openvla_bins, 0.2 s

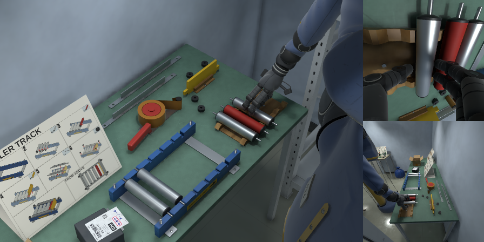R 282 -54 2022, -44 73 53, -59 21 -78, 43, tips 0 -33 177, 15 32 178, -15 33 178. Base. Camera 1460, 1 -70 -72

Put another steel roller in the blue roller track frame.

127 131 129 128 128 128 62 128 130 128 128 126 128 128 126 128 128 128 128
